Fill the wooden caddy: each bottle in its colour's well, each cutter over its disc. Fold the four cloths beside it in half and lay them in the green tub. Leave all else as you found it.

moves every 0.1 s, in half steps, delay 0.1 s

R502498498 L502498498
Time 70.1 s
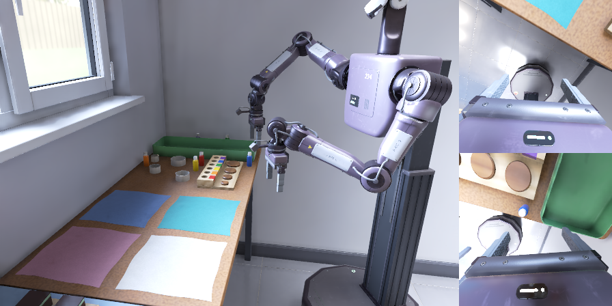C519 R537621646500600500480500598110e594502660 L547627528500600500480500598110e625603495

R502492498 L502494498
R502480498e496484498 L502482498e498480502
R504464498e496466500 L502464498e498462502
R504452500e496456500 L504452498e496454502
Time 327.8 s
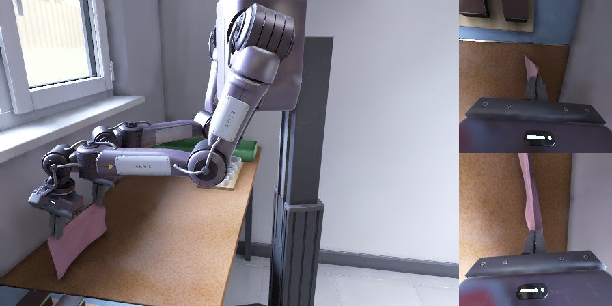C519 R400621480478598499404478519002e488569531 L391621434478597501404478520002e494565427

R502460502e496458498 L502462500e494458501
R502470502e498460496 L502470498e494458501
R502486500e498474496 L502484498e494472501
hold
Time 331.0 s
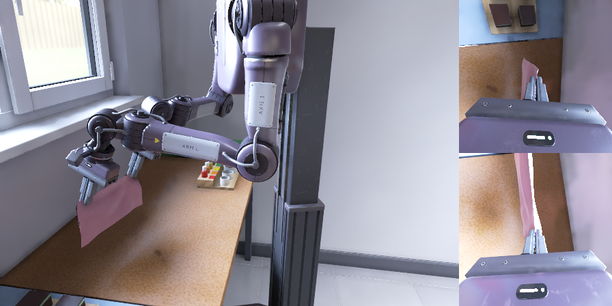C519 R430597478461592493412466534002e495555559 L413597434464593502412466533002e521561422

hold
B500497495
B499489484
B497479470
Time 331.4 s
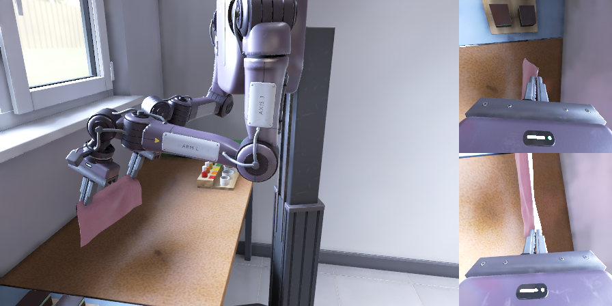C519 R430597479461592493413465534002e495555560 L413597435464593503412466534002e521561422

B495470457
B494462446
B493456437
B493453431
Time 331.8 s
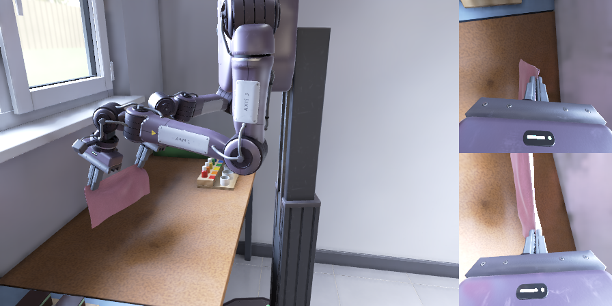C519 R431597504461592498418465545002e506555576 L408597462465593507417466544002e514561436

B492452428
B491452428
B492453431
B493457437
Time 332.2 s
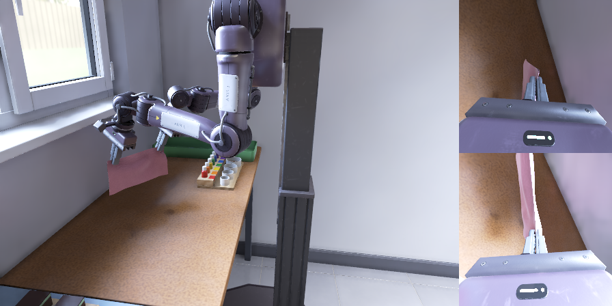C519 R439597547461592506429466562002e529555601 L408597512468594514429466561002e506561463

B494463446
B495471456
B497479469
B499488483
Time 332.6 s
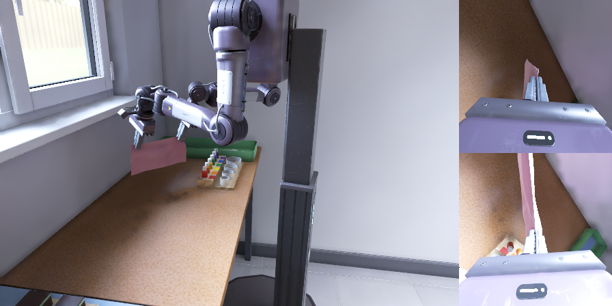C519 R453597580462592512441466573002e550555617 L417597550470593519440466573002e504561484

B501495492
B505494488
B510486475
B515476461
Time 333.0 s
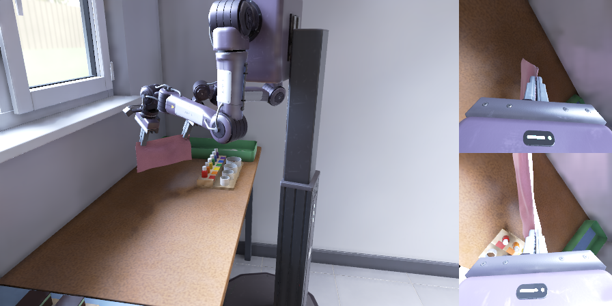C519 R456597586463592515444465575002e554555620 L418597558471593521443465575002e503561490

B519467448
B523461438
B525458432
B525456429
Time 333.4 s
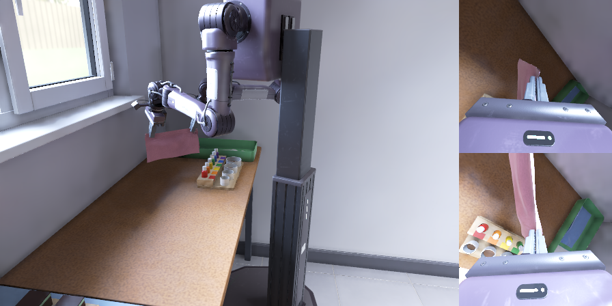C519 R463597615466592520456466583002e567556632 L422597593475593525455466583002e495561512

B525456430
B524458432
B522462437
B519467446
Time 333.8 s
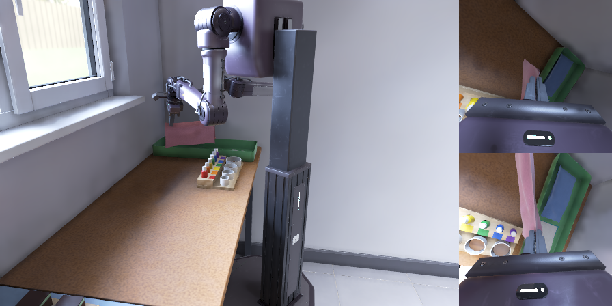C519 R481597652471592527475466590002e585555648 L436597640481593530474466590002e490561545

B516474457
B511482470
B506491484
hold
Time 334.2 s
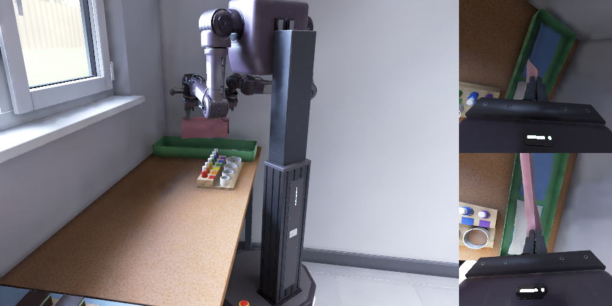C519 R497597674475592530488466593002e599555655 L451597668485594532487466593002e491561566

hold
hold
hold
hold
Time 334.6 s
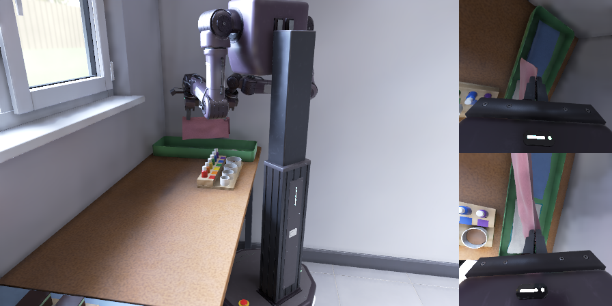C519 R497597674475592531488465593002e600555656 L450597668486593533487465593002e491561567

hold
hold
hold
hold
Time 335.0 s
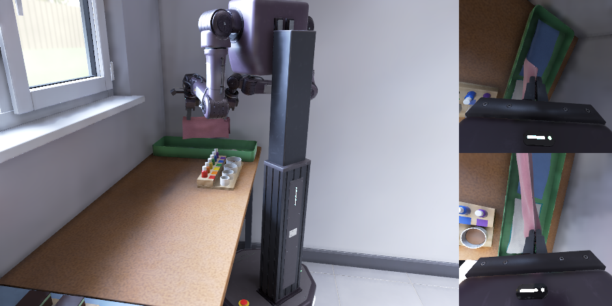C519 R498597675475592531488466593002e600555655 L451597669485593532488466593002e491561567

hold
hold
hold
hold
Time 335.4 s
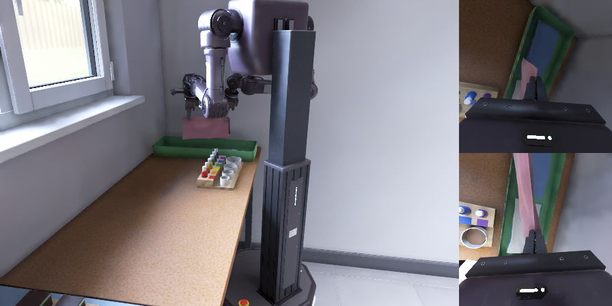C519 R498597674475592531488465593002e600555655 L451597668485593533488466593002e491561567

hold
hold
hold
hold
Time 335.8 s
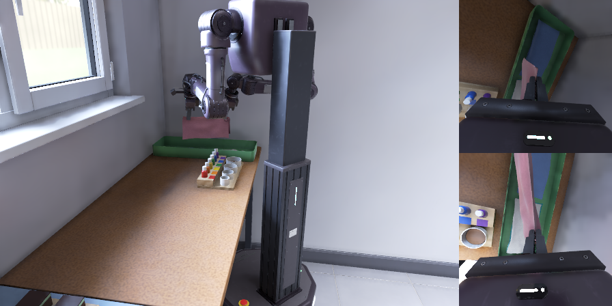C519 R498597674475592531488466593002e600555655 L451597668485593533488466593002e491561567

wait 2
R491498505498502500500 L491498511500504500500
R480498516498504502500 L479500526500506502500
R467500524496508502500 L465500538500508502500
R460500532496510502500 L458500547500510504500
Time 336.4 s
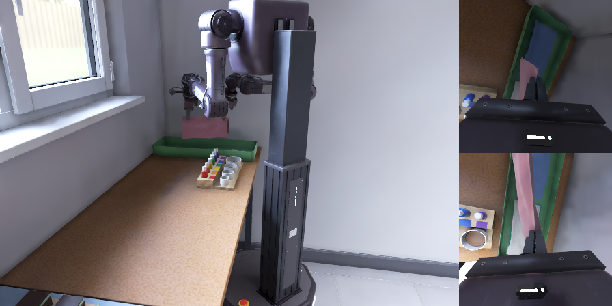C519 R495597676475592530490467594002e597557653 L449597671486593533490466593002e490561571

R458498533496510502500 L456498551502510504500
R458498533496510504500 L456498551502510502500
R458498531496510504500 L458498551502510502500
R458498531496510504500 L458496549500510504500
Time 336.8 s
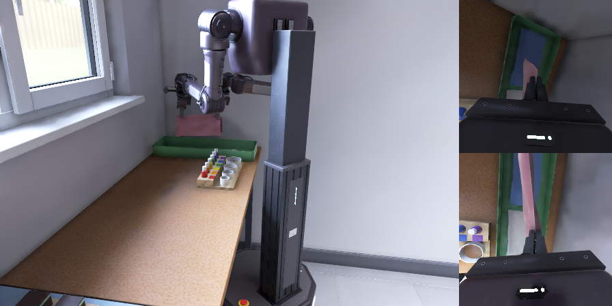C519 R486597684476593528497470595002e586559650 L439597683487593534498466594002e487559584

R456498533496512504500 L456498549500510504500
R456498533496512504500 L456498551502510504500
R456498533496510504500 L458498551502510504500
R458498533496510504500 L458498551502510502500
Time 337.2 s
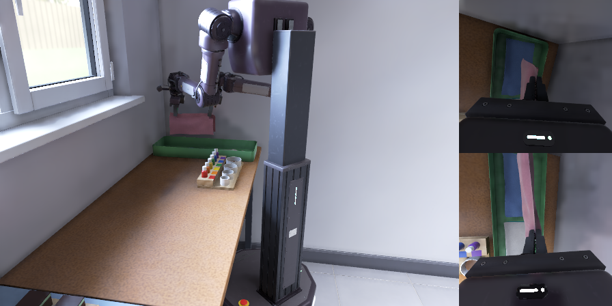C519 R476597691477593527506474596002e573559649 L429597694488593534506466594002e480554596

R458498533496510504500 L458496549502510502500
R460498532496510504500 L462496548502510504500
R467496524498510502500 L469498539502508504500
R478496518498506502500 L479498524
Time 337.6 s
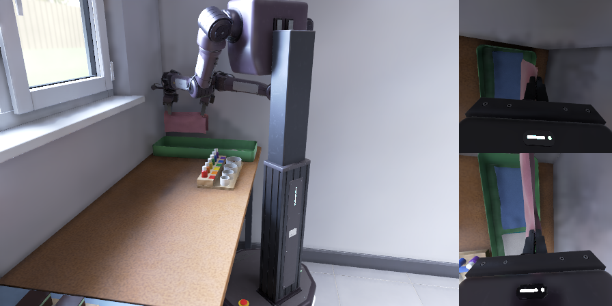C519 R466598699476594524514478597002e561556649 L419597706489593536514466593002e472545608

R491496509 L491496509500502502500
hold
L502496498
hold
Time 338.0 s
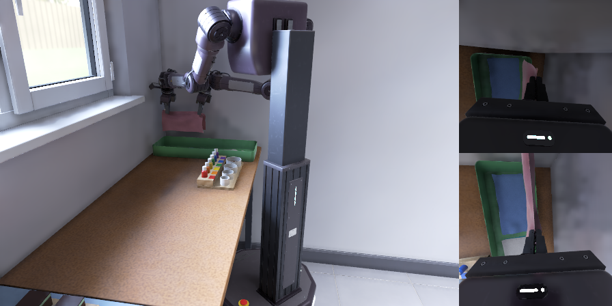C519 R462597701476594524516480597002e557555650 L416597709489593536516466593002e469541611

hold
hold
R502502498 L502500498
R504512498e494512499 L502510496e494508503
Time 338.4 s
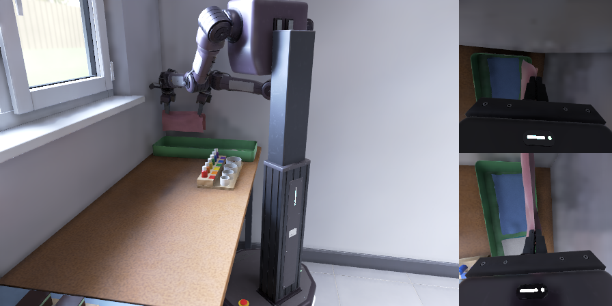C519 R462597701476594524516479596002e557555650 L416597710489593536516466593002e469541611

R504526498e494528501 L502526496e494526503
R502540498e494540501 L500542498e493534505
R502548500e494540499 L500550500e493536505
R502548498e494540499 L500548498e495536505
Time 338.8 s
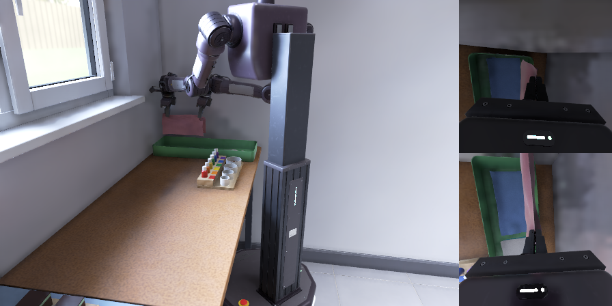C519 R463604701476594524516479596002e557560650 L416603709489593536516466593002e469547611

R502544498e496540500 L502542498e496536504
R504540498e496540502 L502538498e495536505
R504534498e496540502 L502534496e495536505
R502522498e496536504 L502522498e498534504
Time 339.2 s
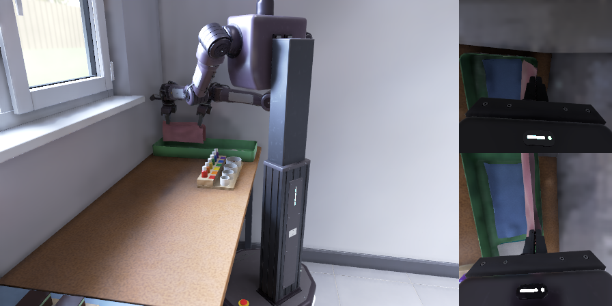C519 R462614701476594524516479596002e557570650 L416614710489593536516466593002e469556611

R502508498 L502508498
L502500498
hold
hold
